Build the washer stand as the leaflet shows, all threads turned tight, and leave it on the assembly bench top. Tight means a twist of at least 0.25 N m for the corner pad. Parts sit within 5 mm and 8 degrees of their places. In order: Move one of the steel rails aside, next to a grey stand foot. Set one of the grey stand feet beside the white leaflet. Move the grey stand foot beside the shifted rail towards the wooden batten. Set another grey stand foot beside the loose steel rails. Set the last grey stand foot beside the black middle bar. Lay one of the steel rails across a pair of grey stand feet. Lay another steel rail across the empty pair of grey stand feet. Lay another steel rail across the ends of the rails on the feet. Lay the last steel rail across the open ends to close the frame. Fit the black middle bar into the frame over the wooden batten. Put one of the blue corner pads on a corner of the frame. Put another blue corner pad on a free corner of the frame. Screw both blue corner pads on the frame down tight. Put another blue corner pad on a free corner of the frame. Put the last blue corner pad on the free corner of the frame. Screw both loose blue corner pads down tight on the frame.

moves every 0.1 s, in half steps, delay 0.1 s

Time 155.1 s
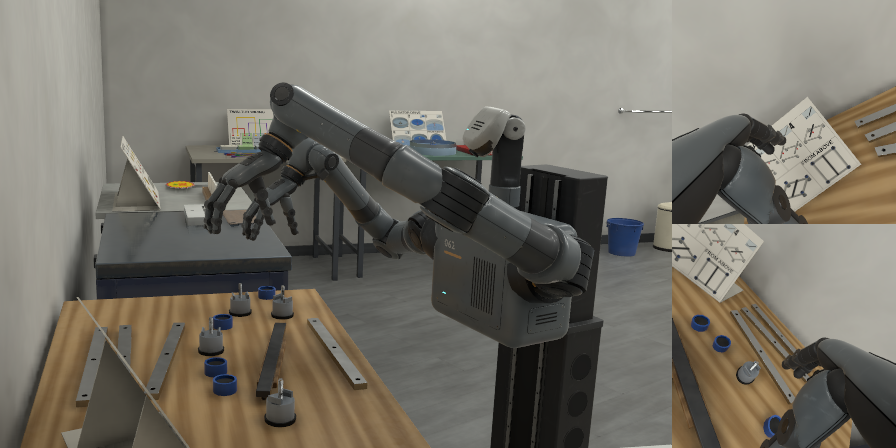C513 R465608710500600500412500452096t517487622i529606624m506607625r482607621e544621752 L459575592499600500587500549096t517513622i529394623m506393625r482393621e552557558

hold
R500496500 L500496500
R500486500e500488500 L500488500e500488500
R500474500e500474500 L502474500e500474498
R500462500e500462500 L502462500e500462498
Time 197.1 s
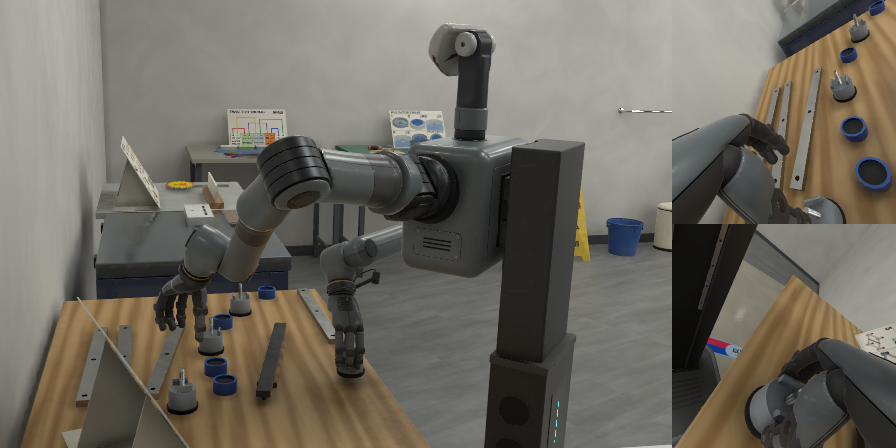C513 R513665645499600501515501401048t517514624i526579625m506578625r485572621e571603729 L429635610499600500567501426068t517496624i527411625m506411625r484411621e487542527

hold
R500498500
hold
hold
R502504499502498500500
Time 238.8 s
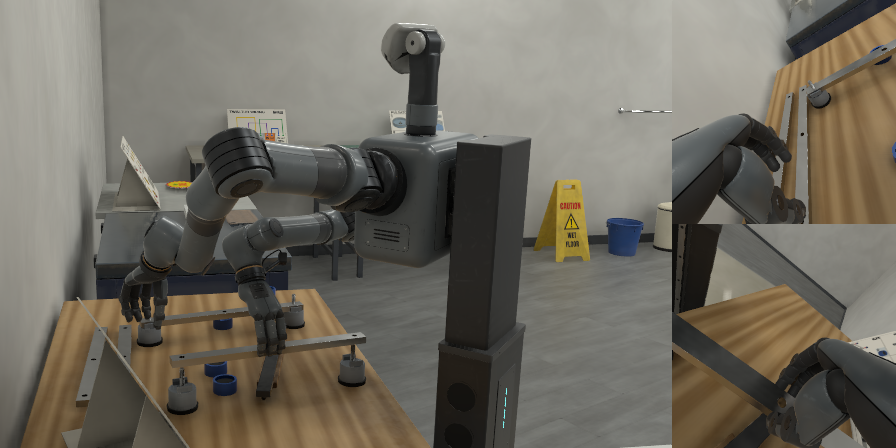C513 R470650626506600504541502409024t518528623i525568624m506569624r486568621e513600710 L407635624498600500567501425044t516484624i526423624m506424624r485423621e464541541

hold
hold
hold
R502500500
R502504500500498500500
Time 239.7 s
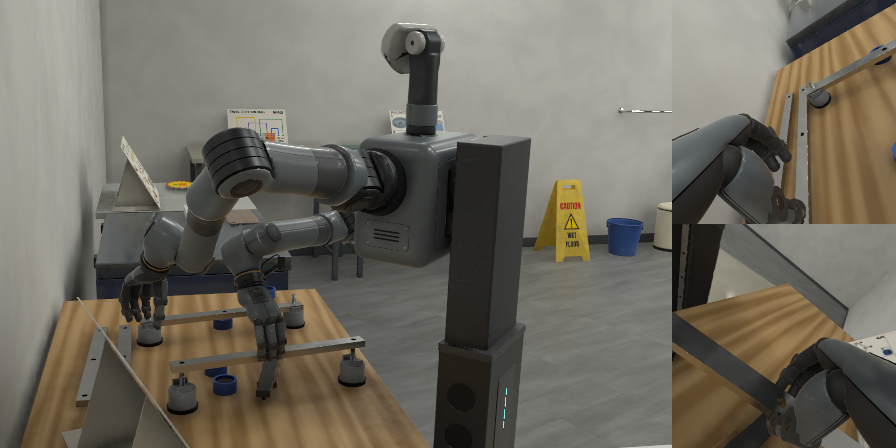C513 R470653626506600504542502409024t518528623i525568624m506569624r486568621e513600710 L407635624498600500567501425044t516484624i526423624m506424624r485423621e464541540

R502510500
R502510500
R500508500
R500508498
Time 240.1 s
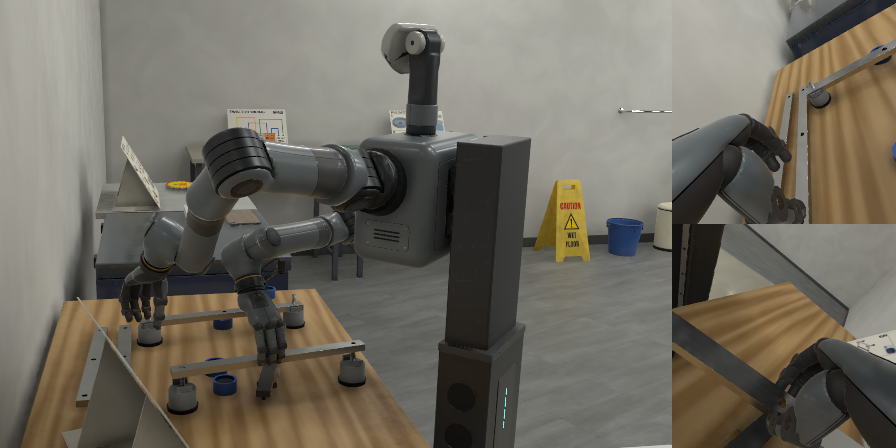C513 R470655626506600504542502409024t518528623i525568624m506569624r486568621e513601710 L407635624498600500567501425044t516484624i526423624m506424624r485423621e464541540

R500508498
R502508500
R502508500
R500510500
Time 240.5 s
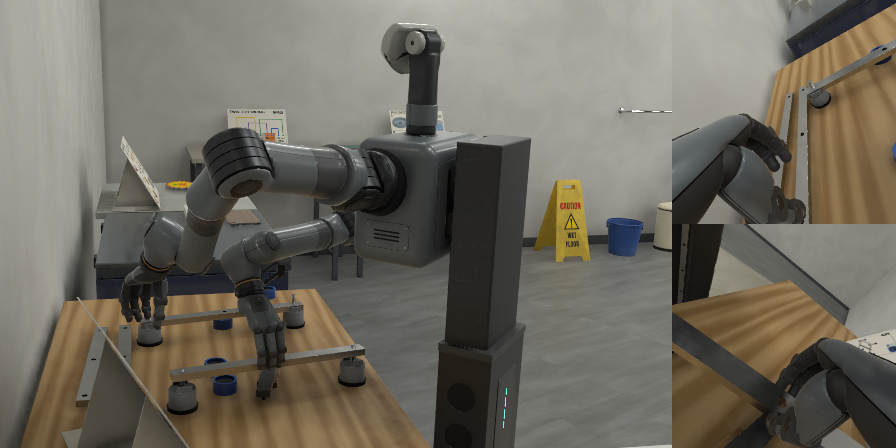C513 R470657626506600504542502409024t518528623i525568624m506569624r486568621e514602709 L407635624498600500567501425044t516484624i526423624m506424624r485423621e464541540

R500510500
R500508500
R500508500
R502508500
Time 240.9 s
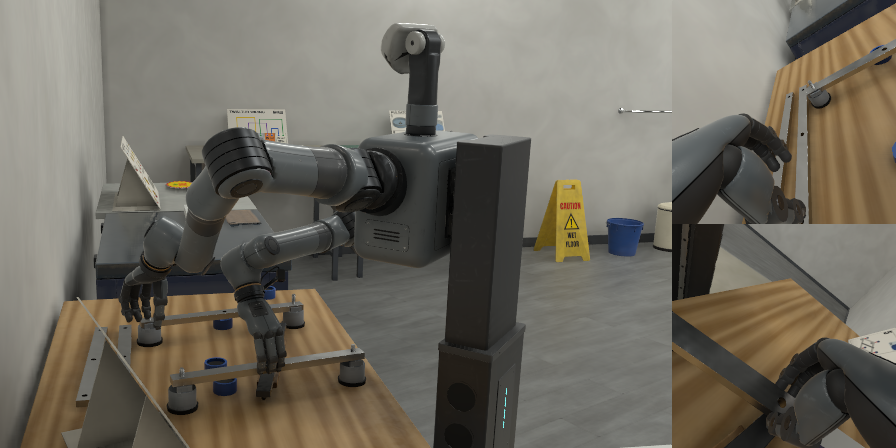C513 R470660626506600504542502409024t518528623i525568624m506569624r486568621e514602708 L407635624498600500567501425044t516484624i526423624m506424624r485423621e464541540

R502508500
R500508500
R500506500
hold
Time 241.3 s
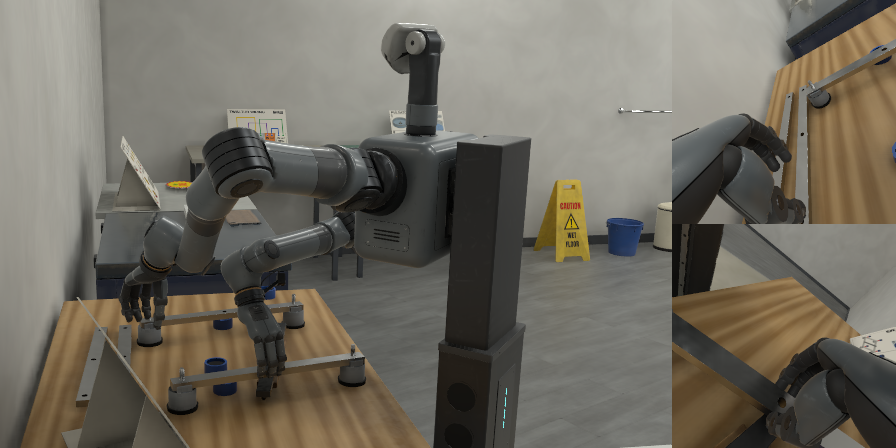C513 R470662626506600504542502409024t518528623i525568624m506569624r486568621e514603708 L407635624498600500567501425044t516484624i526423624m506424624r485423621e464541540

hold
hold
R500500500t501514496i499492498m500496499r500498499
Rt500499500i500499500m500499500r500499500
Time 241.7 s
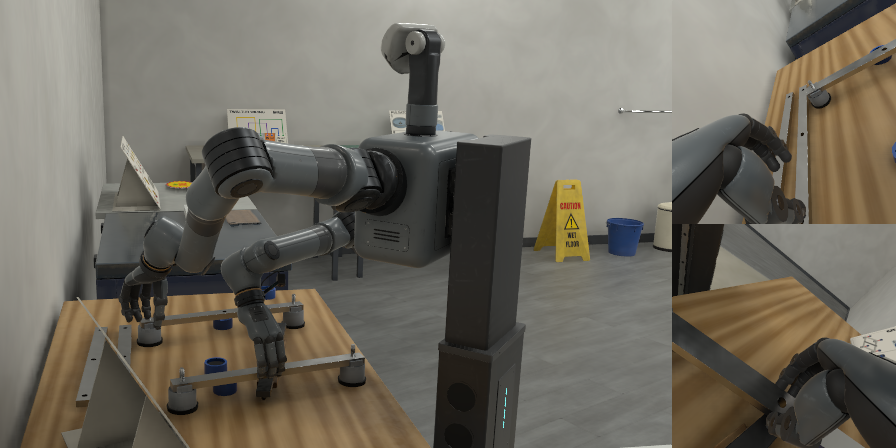C513 R470662626506600504542502409024t518528623i525568624m506569624r486568621e514603708 L407635624498600500567501425044t516484624i526423624m506424624r485423621e464541540

Ri500501500m500501500r500501500
Rt500499500i500502500m500502500r500502500
Rt500499500i500502500m500503500r500503500
Rt500498500i500503500m500503500r500504500
Rt500491500i501507500m500506500r499507500
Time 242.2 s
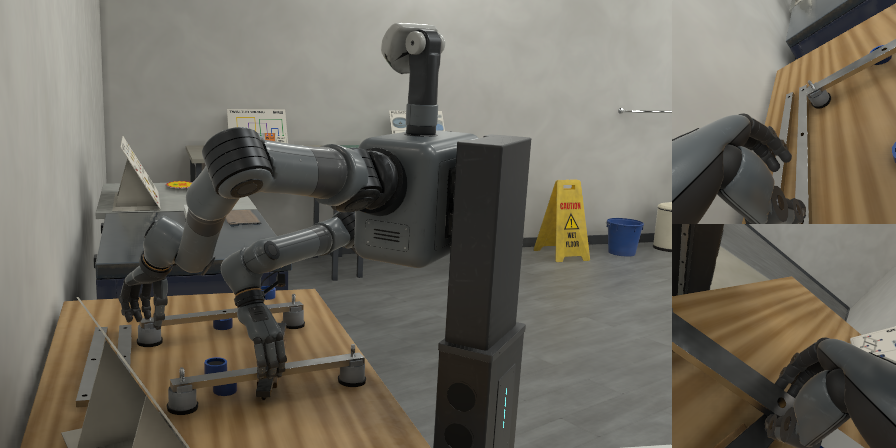C513 R470662626506600504542502409029t518525623i526571624m506571624r485570621e514603708 L407635624498600500567501425044t516484624i526423624m506424624r485423621e464541540

Rt499492500
Ri500503500
hold
hold
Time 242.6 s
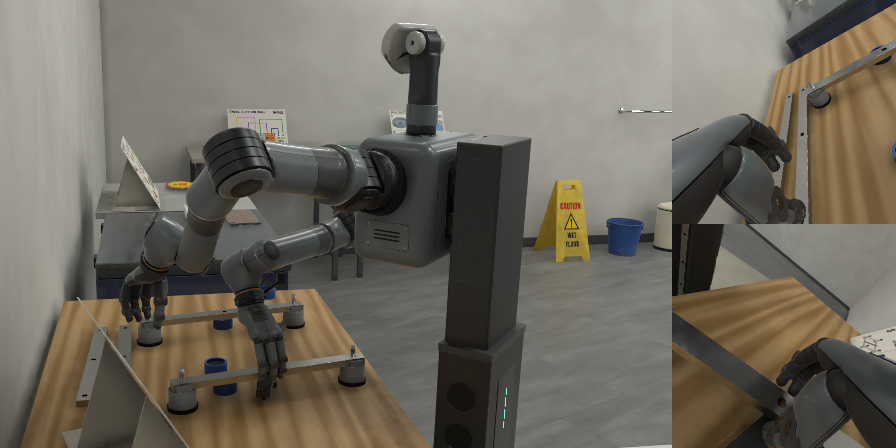C513 R470662626506600504542502409043t517517623i526577624m506576624r485577621e514603708 L407635624498600500567501425044t516484624i526423624m506424624r485423621e464541540

hold
hold
R501478502 L490510514500486500500
R502454509i500501500 L478522532500472498500t500503500i500497501m500497501r500497500
R503432530500502500500 L464538555502456499500e447550538
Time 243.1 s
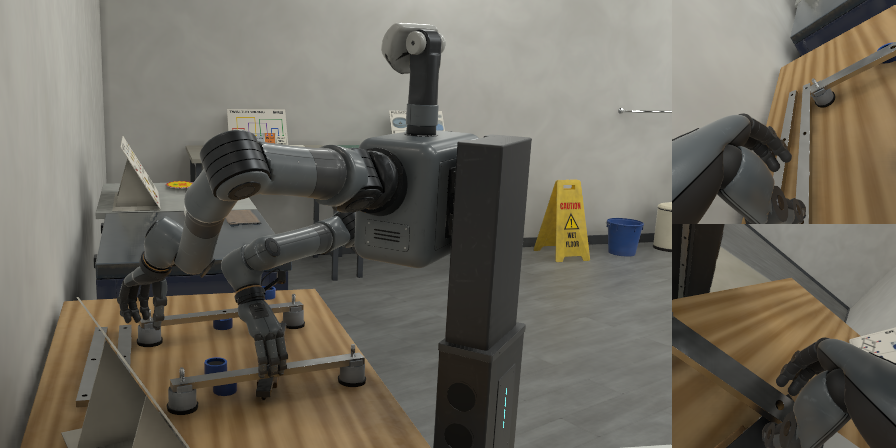C513 R470659626506600504542502409043t517517623i526576624m506577624r485577621e514603708 L406637626499600500572501430044t516484624i526423624m506423624r485423621e463542541

R507422553500508500500 L452548570504442499500i500498500m500497500e434564560
R513430581500532498500 L447554582504432501500
R517448605500558498500 L444556585504428501500
R520470620500566498500 L449554582504426499500
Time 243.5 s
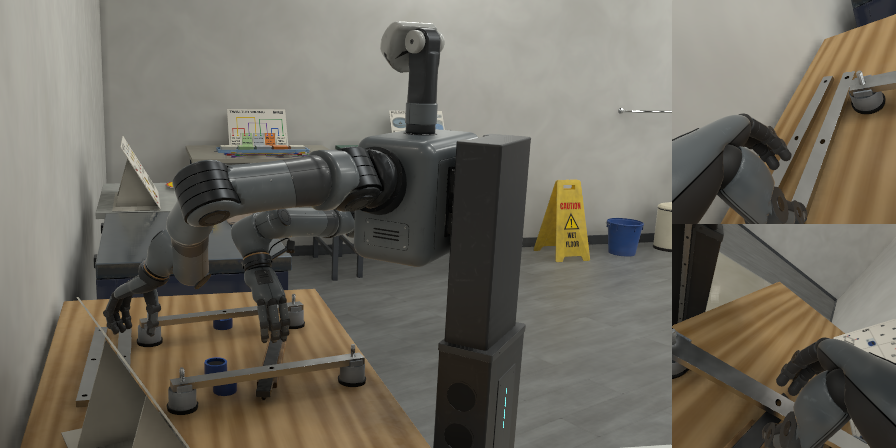C513 R472644639506600504527502404044t517517623i526577624m506577624r485577621e518600721 L395647640499600503594501467049t516486624i527421625m506420624r484420621e450556553

R521484625500562500500 L453552575504426499500
R520492627500558500500 L460548562504434501500e473568609
R521496625500558498500 L465544551502448500500
R519496622500556498500 L474538539501472502500
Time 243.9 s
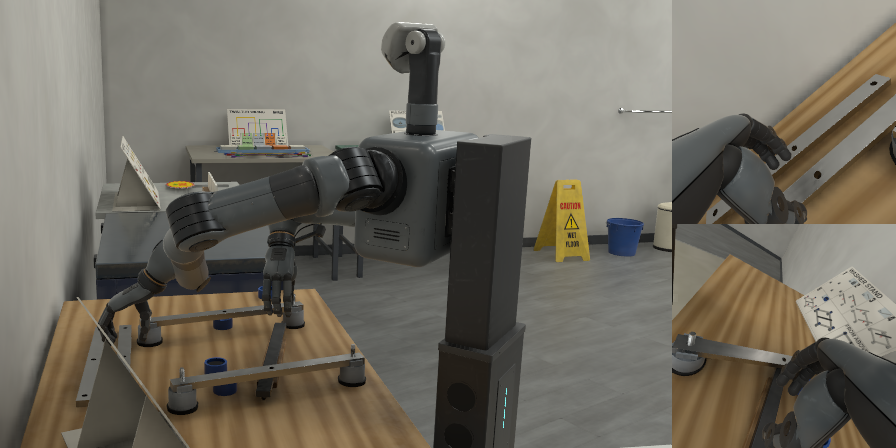C513 R477640666506600500481501402044t517517623i526577624m506577624r485577621e542600742 L385658656498600506599501516049t516486624i527421625m506420624r484420621e442573576

R519494624500556498500 L483534527500490502500
R519494624500556500500 L493520513
R519496622500556500500 L497506503
R521496623502556500500
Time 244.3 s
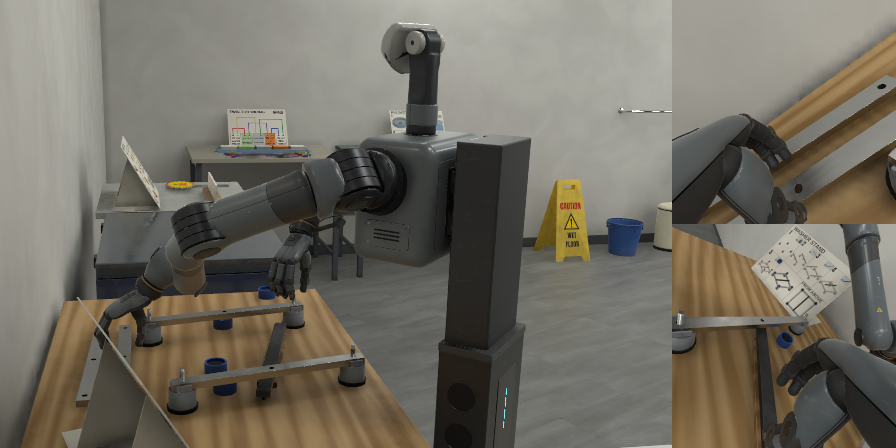C513 R481639696506600496438501422044t517517623i526577624m506577624r485577621e574592753 L382664661497600505597501525049t516486624i527421625m506420624r484420621e441580587

R519496622504554501500
R519496624506556500500
R519496624506556500500
R517494622506556501500
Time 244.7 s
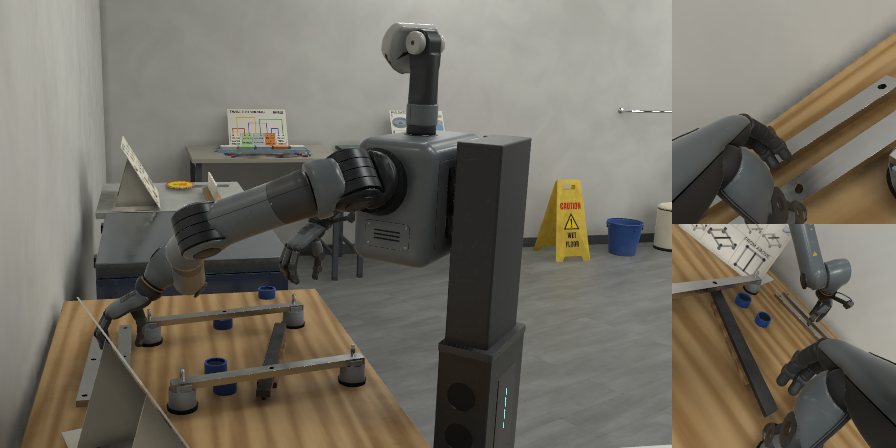C513 R485638719504600497414502449044t517517623i526577624m506577624r485577621e588583754 L382664660497600505597501525049t516486624i527421625m506420624r484420621e441580587

R519494624504556501500e556464489
R519496624504556501500e546470489
R519496624506556501500e538476489
R517496615506552501500
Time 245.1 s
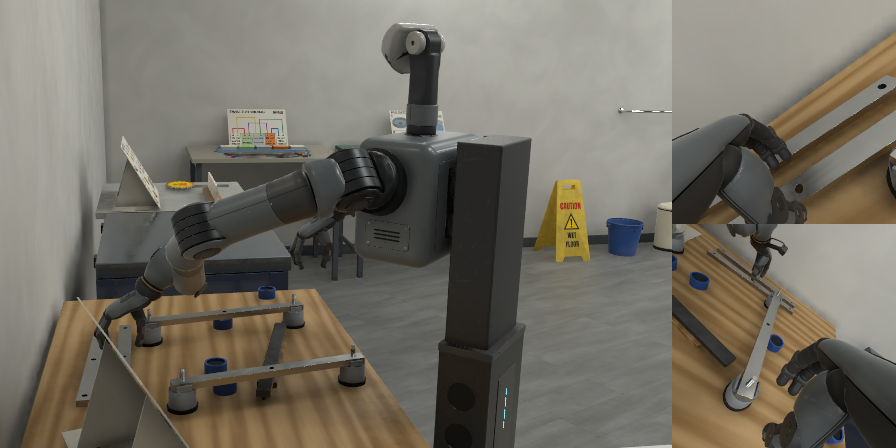C513 R490636746502600499401501488044t517517623i526577624m506577624r485577621e600575752 L382664660497600506597501525049t516486624i527421625m506420624r484420621e441580587

R515496605504548501500
R512498583504538501500
R509498556504526501500
R505500528
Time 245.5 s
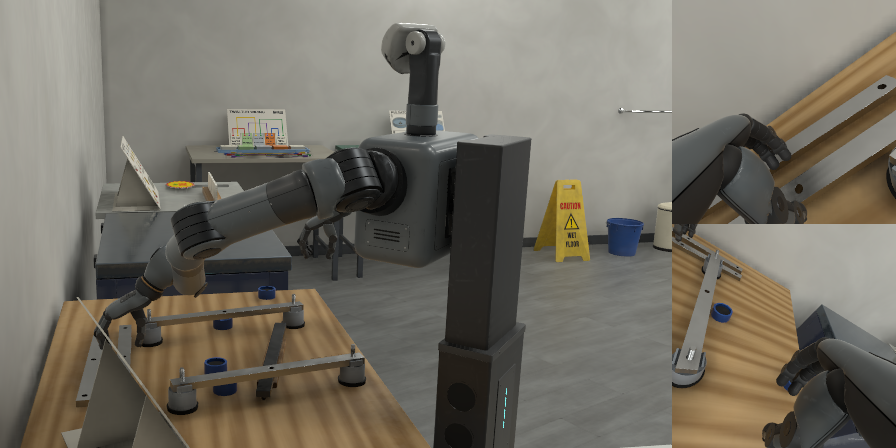C513 R493635767500600501402500520044t517517623i526577624m506577624r485577621e605573751 L382664660497600505597501525049t516486624i527421625m506420624r484420621e441580587

R502500509
hold
hold
hold
L502516500
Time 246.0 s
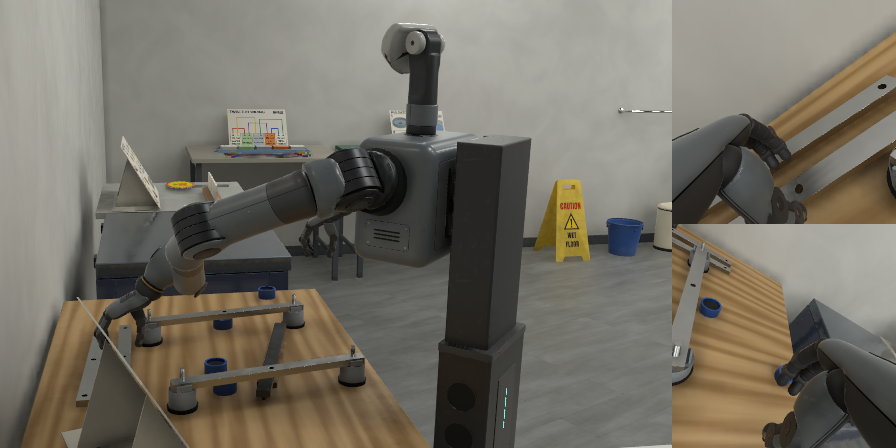C513 R493635769500600502403500523044t517517623i526577624m506577624r485577621e605573750 L382664660497600505597501525049t516486624i527421625m506420624r484420621e441580587

R500500500500502500500 L502534500502500499500t500496500i500503500m500502500r500503500
L500542500t500494500i500505500m500505500r500505500
L498536500r500505500
L500522500t500495500i500505500m500504500r500505500
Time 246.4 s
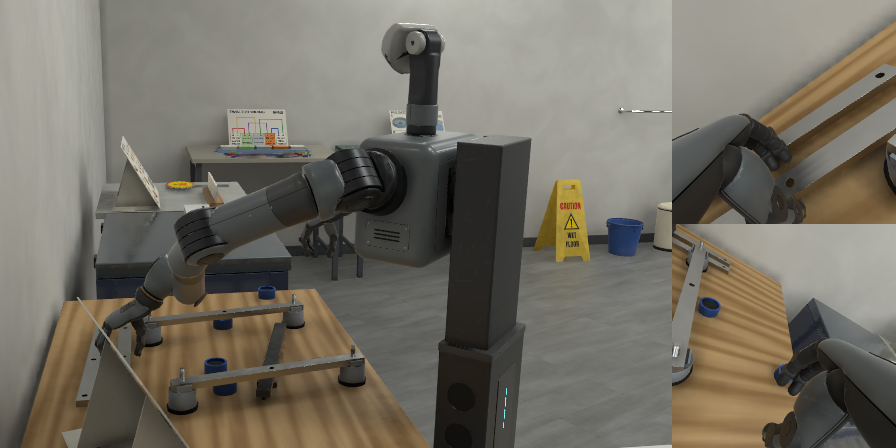C513 R493635769500600502403500524044t517517623i526577624m506577624r485577621e605574750 L382671660498600506597500525041t516482624i526424625m506424624r485424621e443584589

Lt501498499i500501500m500500501
Lt501490498i500505499m500502500
L502500500t501484496i499509498m500505499r500505500
Lt502476494i499514497m500508498
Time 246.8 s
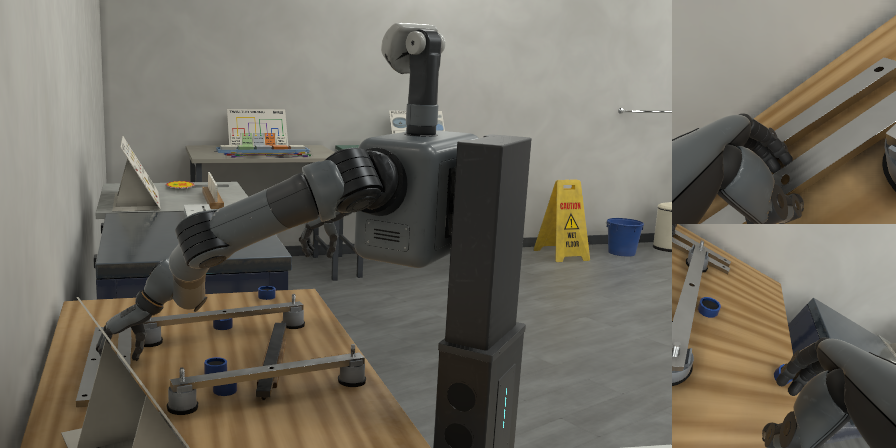C513 R493635769500600502403500524044t517517623i526577624m506577624r485577621e605574750 L382672660498600506597500525032t517476623i526428624m506426625r485427621e443585590

Lt503474491i499515496m500509497r500504500
Li499516496r500506498
Lt503474491i499517496m500508498r501507498
Li499518495
Lr500505499
Lt503473490
hold
L500496500
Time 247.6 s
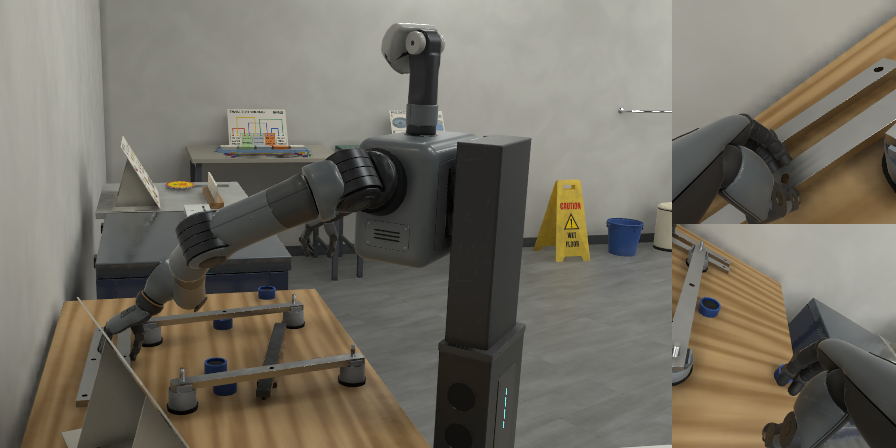C513 R493635769500600502403500524044t517517623i526577624m506577624r485577621e605574750 L382672661498600507597500525024t517471622i526431624m506430624r485430621e443585590

L500476500e493482494
L502450499e490468483
L509418496e487454468
L521394491e488446456
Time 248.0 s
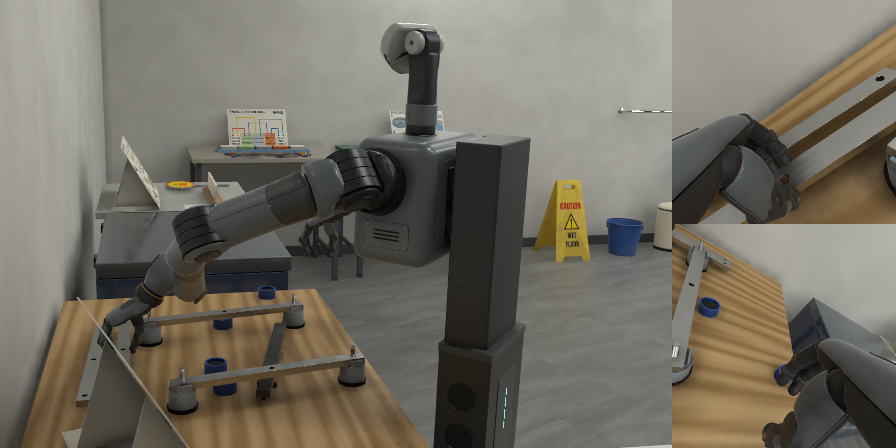C513 R493635769500600502403500524044t517517623i526577624m506577624r485577621e605574750 L383666660498600507597500525024t517472623i526431624m506430624r485431621e442581588

L547394479500494500500e495446447
L572408468500486500500e502452443
L593446459498482500500e509474447
L595476456498480500500e510488459
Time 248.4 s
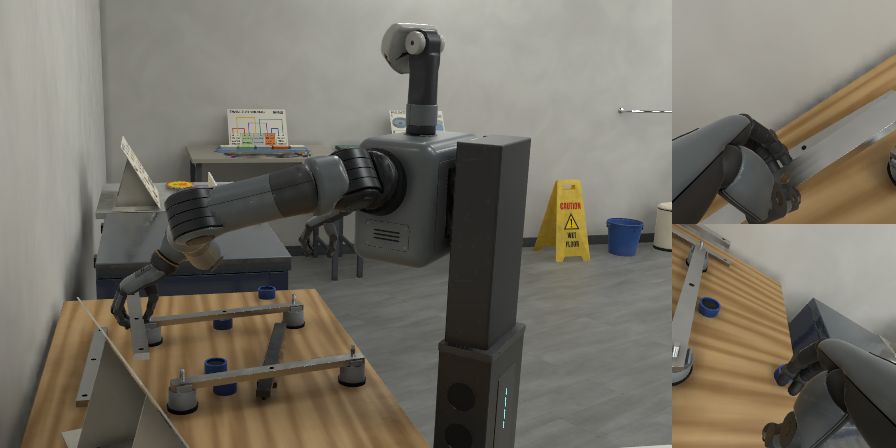C513 R493635769500600502403500524044t517517623i526577624m506577624r485577621e605574750 L394646655497600507595501531024t517472623i526431624m506430624r485431621e441571577

L577500465500486500500
L551510478500494498500
L526512488
hold
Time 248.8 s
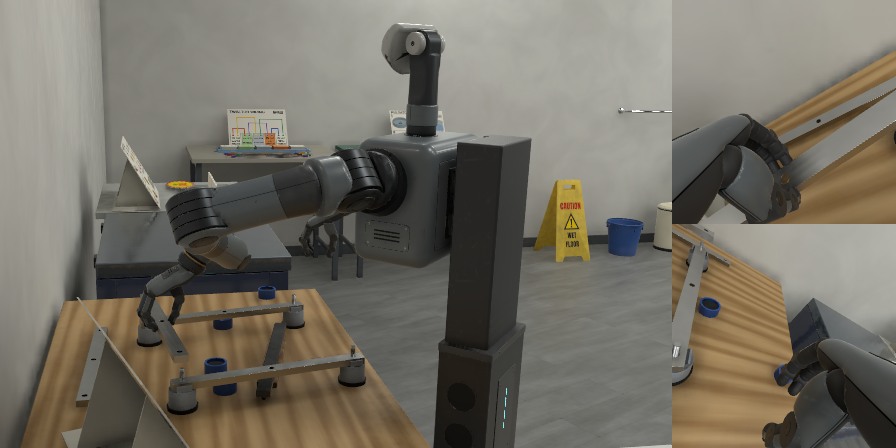C513 R493635769500600502403500524044t517517623i526577624m506577624r485577621e605574750 L408646649497600507592501539024t517472623i526431624m506430624r485431621e443570570

hold
hold
hold
L502504500
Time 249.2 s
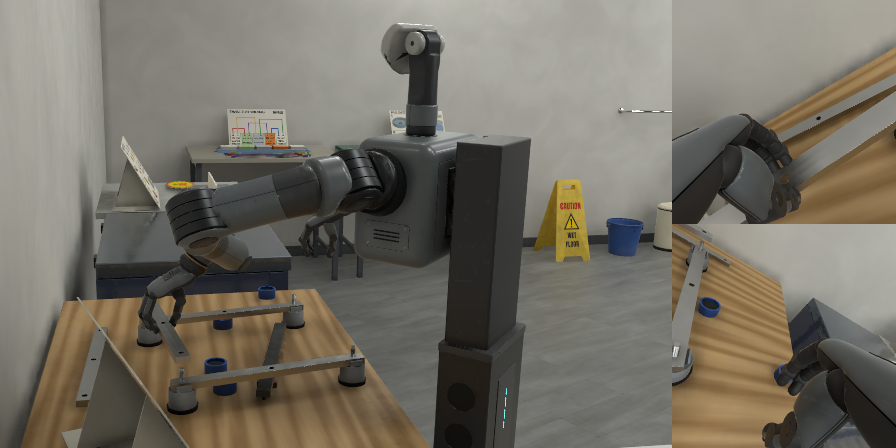C513 R493635769500600502403500524044t517517623i526577624m506577624r485577621e605574750 L409647649497600507592500539024t517472623i526431624m506430624r485431621e443570569

L500510502
L500514502502498500500
L500512502
L502506500502500499500
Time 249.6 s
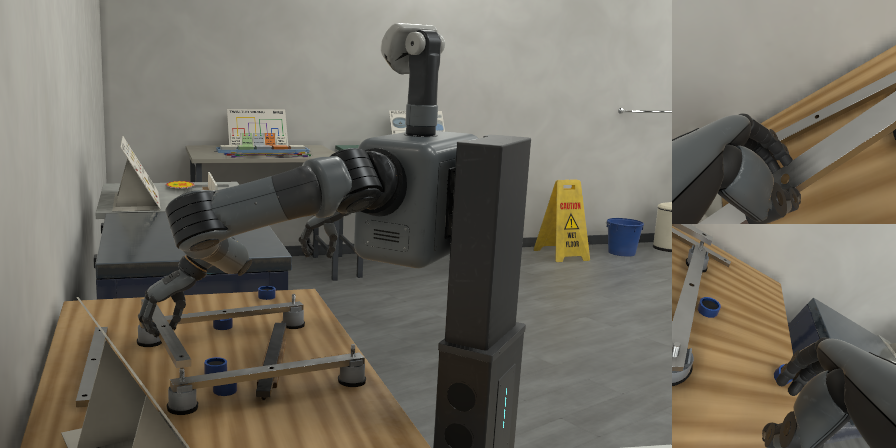C513 R493635769500600502403500524044t517517623i526577624m506577624r485577621e605574750 L408649649497600507592500539024t517472623i526431624m506430624r485431621e443571570

hold
L500496498500500500500
hold
L500498500
hold
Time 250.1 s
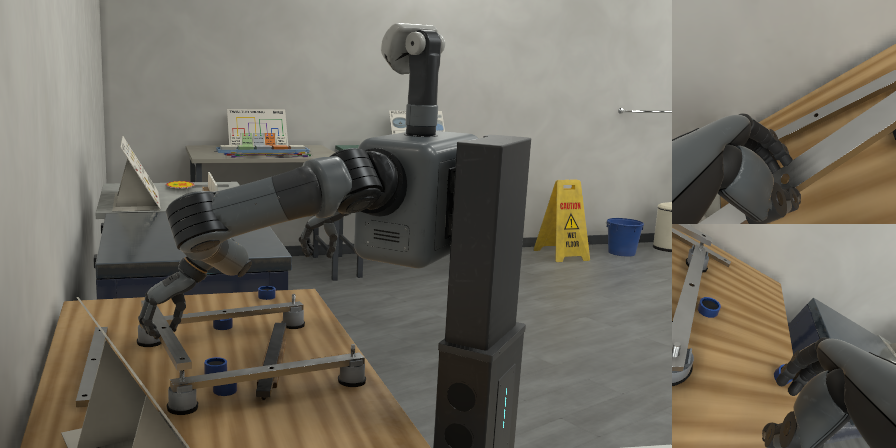C513 R493635769500600502403500524044t517517623i526577624m506577624r485577621e605574750 L408650649497600508592499539024t517472623i526431624m506430624r485431621e443572570

hold
L500500500
L500504500502500500500
L500508498
L500510498
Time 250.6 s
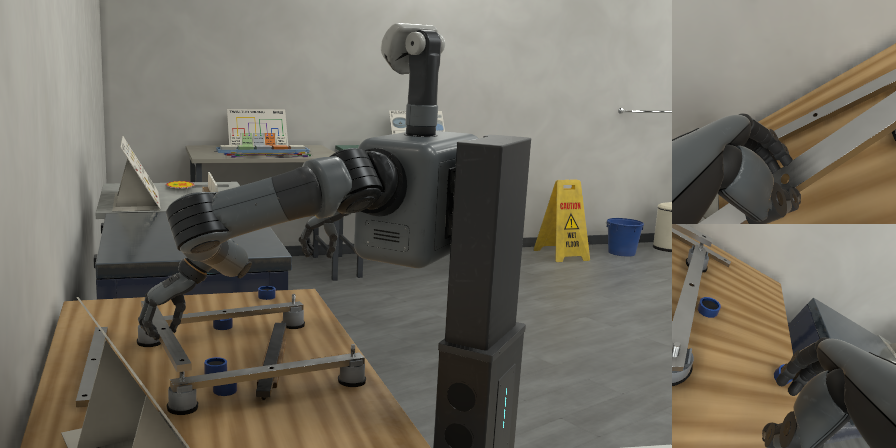C513 R493635769500600502403500524044t517517623i526577624m506577624r485577621e605574750 L408651649497600508592499539024t517472623i526431624m506430624r485431621e444572570

L502510500
L502508500
L502508500
L500508500t504473489
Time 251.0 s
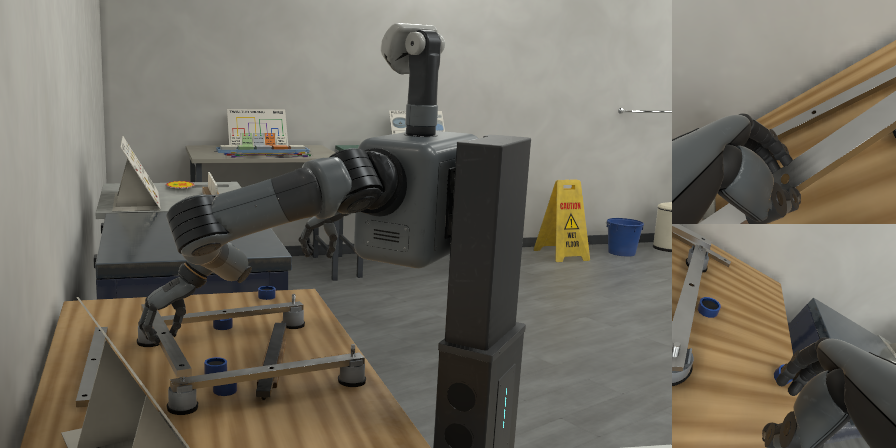C513 R493635769500600502403500524044t517517623i526577624m506577624r485577621e605574750 L408653649497600508592499539024t517472623i526431624m506430624r485431621e444573570

L500508500
L500508498
L502508500
L502508500
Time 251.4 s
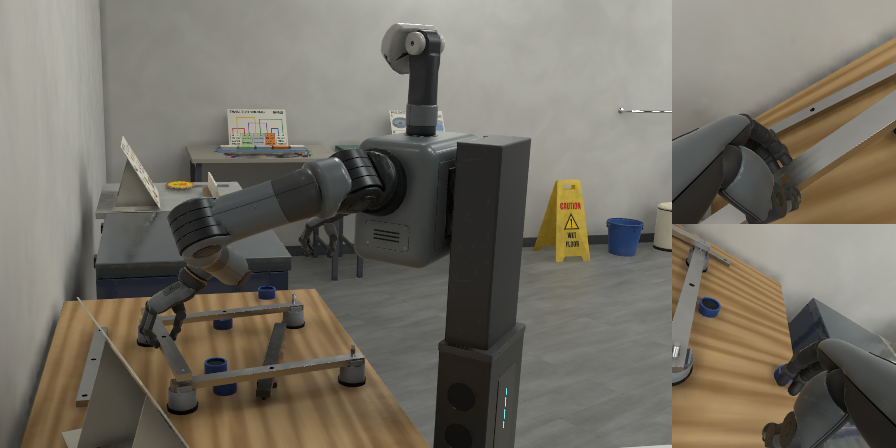C513 R493635769500600502403500524044t517517623i526577624m506577624r485577621e605574750 L408656649497600508592499539024t517471622i526431624m506430624r485431621e444575571

L500508500
L500508500
hold
hold
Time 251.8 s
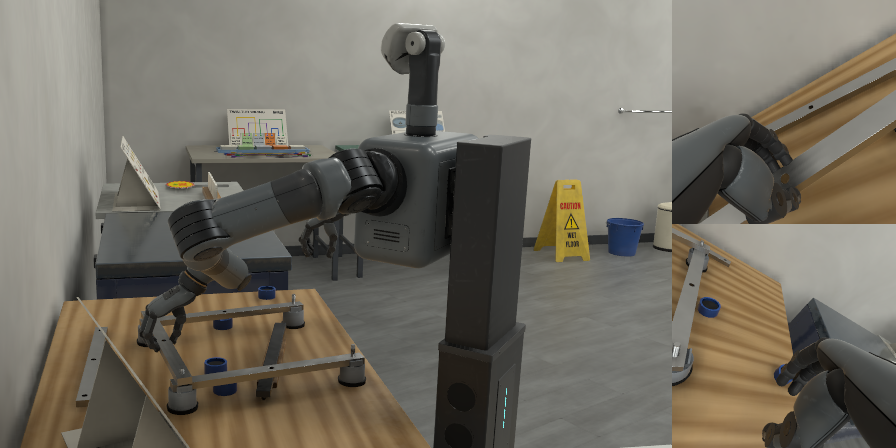C513 R493635769500600502403500524044t517517623i526577624m506577624r485577621e605574750 L408657649497600508592499539024t517471622i526431624m506430624r485431621e444576571

hold
L500500500t502486496i499509498m500503499r500502499
Lt501500500i500501500m500501500r500501500
Lt500501500i500499500m500499500r500499500
Lt500501500i500498500m500498500r500498500
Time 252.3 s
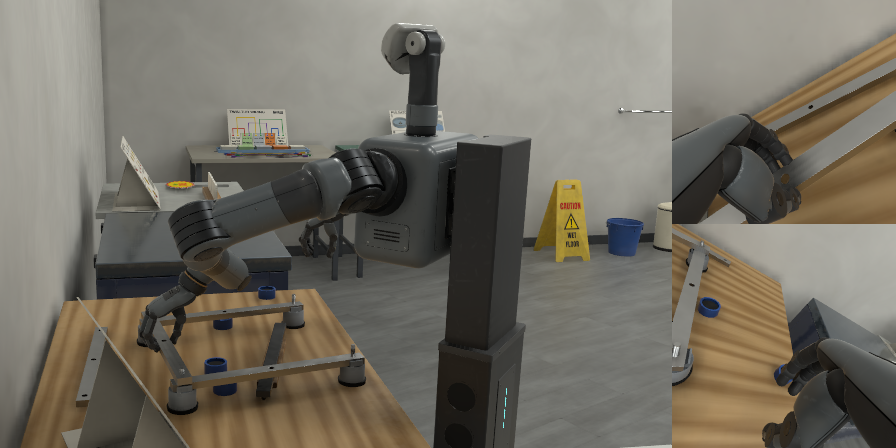C513 R493635769500600502403500524044t517517623i526577624m506577624r485577621e605574750 L408657649497600508592499539025t517472623i526431624m506430624r485430621e444576571

Lt500501500i500498500m500497500r500497500
Lt500502500i500497500m500497500r500497500
Lt500509500i501493500m500494500r499494500
Li501494500m500496500
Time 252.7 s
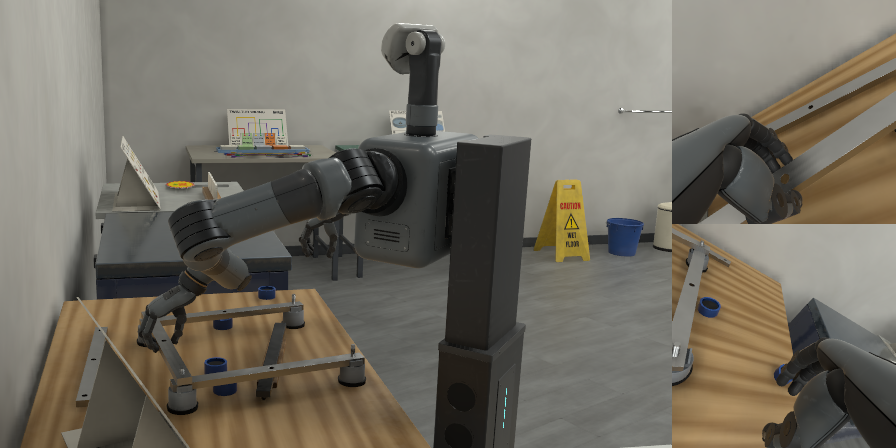C513 R493635769500600502403500524044t517517623i526577624m506577624r485577621e605574750 L408657649497600509592499539031t517475623i526427624m506427624r485427621e444576571

Li500497500
hold
Lt500501500
Lt500501501
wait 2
L496480499e496484499
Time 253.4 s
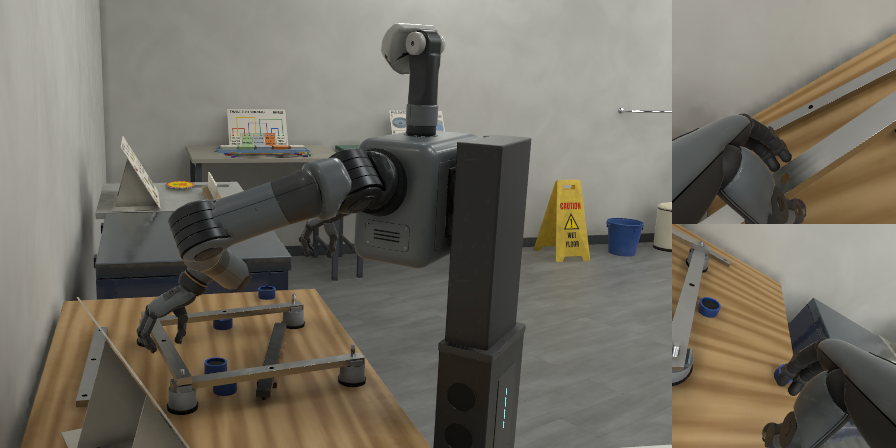C513 R493635769500600502403500524044t517517623i526577624m506577624r485577621e605574750 L408657649497600508592499539044t517484624i526423624m506423624r485423621e444576571

L483460502t500503500i500497500m500497500r500497500
L451452506500506500500
L421456511498510500500
L395470515498514501500
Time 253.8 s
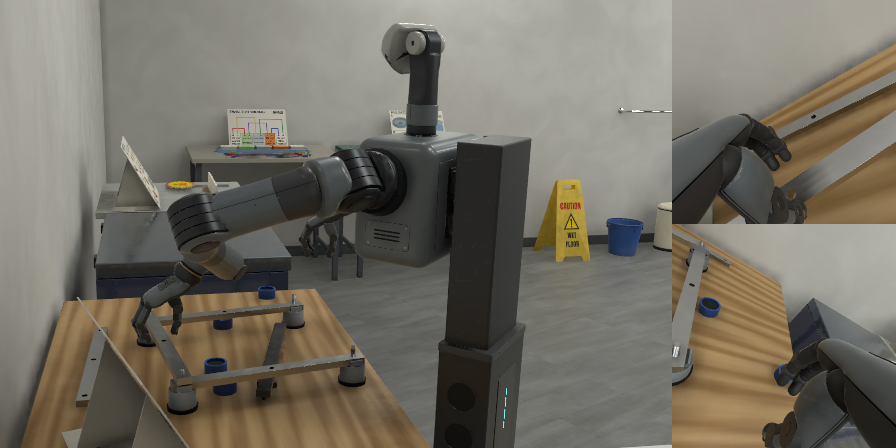C513 R493635769500600502403500524044t517517623i526577624m506577624r485577621e605574750 L404651650497600508593499538048t517485624i526421624m506421624r485421621e443572571

L385490517498518501500e488492530
L383512516498520501500e487500542
L393530517500518502500e489514551
L417550512500512502500
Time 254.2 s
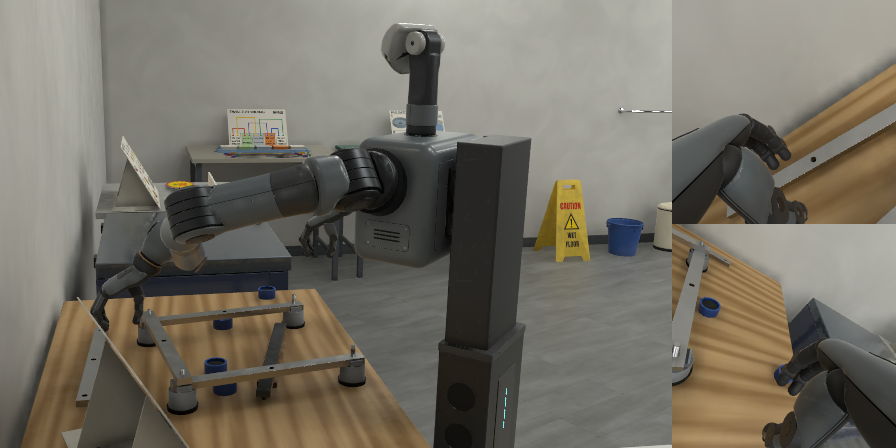C513 R493635769500600502403500524044t517517623i526577624m506577624r485577621e605574750 L380648653498600507596500526049t517486624i527420624m506420624r484420621e441570577

L442564508
L470566503
L489552501
L498530500
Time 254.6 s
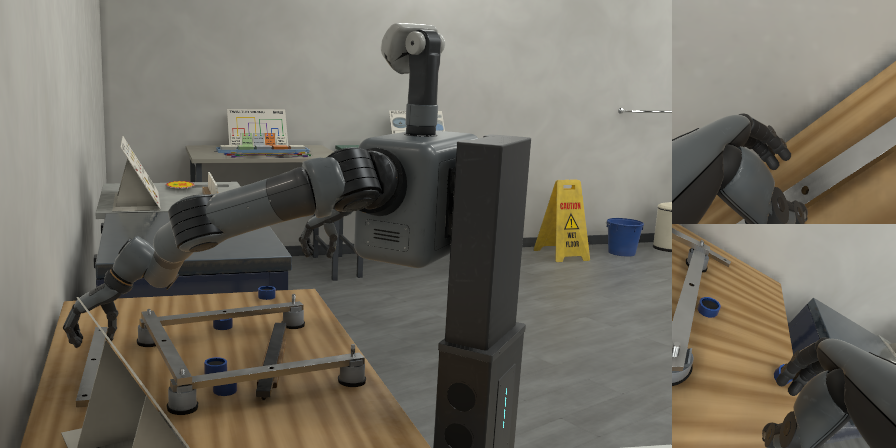C513 R493635769500600502403500524044t517517623i526577624m506577624r485577621e605574750 L367660655499600506598500521049t517486624i527420624m506420624r484420621e441577588

hold
hold
hold
L500518500
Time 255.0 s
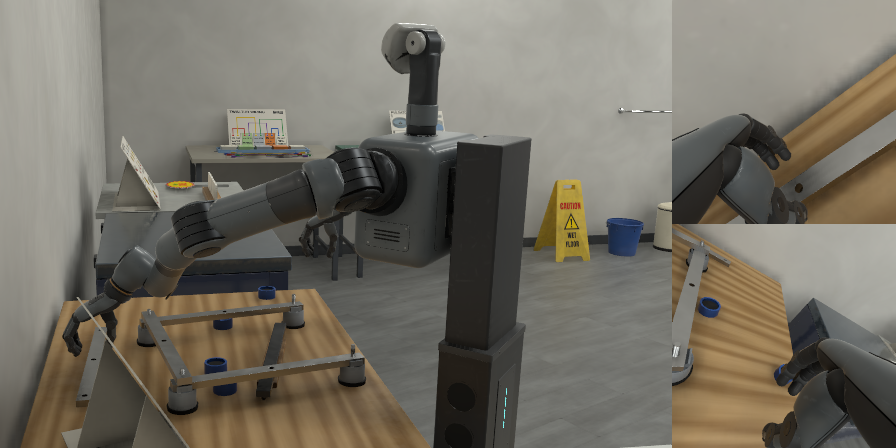C513 R493635769500600502403500524044t517517623i526577624m506577624r485577621e605574750 L366664655498600506598501521049t517486624i527420624m506420624r484420621e441580589

L500534500t500496500i500503500m500502500r500503500
L500542500t500494500i500505500m500504500r500505500
L500538500m500504500
L502524500t500495500i500504500m500504500r500505500
